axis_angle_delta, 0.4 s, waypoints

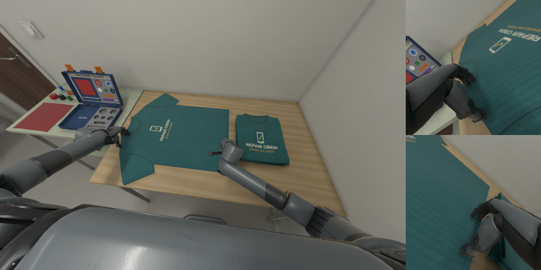R 509 -63 830, 2 0 -100, 100 -1 2, 74, tips 17 1 123, 28 92 125, 6 93 125, -17 93 121. L 517 547 830, 2 0 -100, -100 0 -2, 75, tips 17 -1 124, 28 -92 125, 6 -92 125, -17 -93 121. Base. Head 7 54. Camera 122 9 1520, 58 7 -81, 12 -99 0

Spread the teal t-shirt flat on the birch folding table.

right position: 0.0 0.1 -1.2; gripper: 7.5; thumb: 0.0 0.0 0.0; index: 0.0 0.0 0.0; middle: 0.0 0.0 0.0; ring: 0.0 0.0 0.0
left position: 0.0 -0.1 -1.2; gripper: 7.5; thumb: 0.0 0.0 0.1; index: 0.0 0.1 0.0; middle: 0.0 0.0 0.0; ring: 0.0 0.0 0.0
base: 0.0 0.0 0.0
